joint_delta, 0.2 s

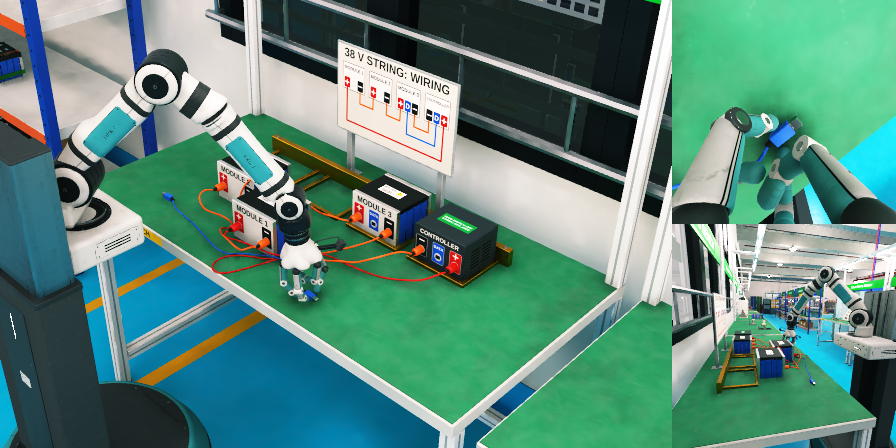R joints 51 35 108 -6 28 141, 396 -439 19, 6 -16 -99, -99 11 -8, 30, tips 0 -24 147, -20 6 93, 13 18 146, -13 18 147, -26 -8 108. Torso joints 632. Base. Camera -843 -1760 1394, 60 59 -54, 71 -71 1

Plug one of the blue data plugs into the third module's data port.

R500503501499495501499t500500500i500500500m500500500r499500501l500500500 B500500500
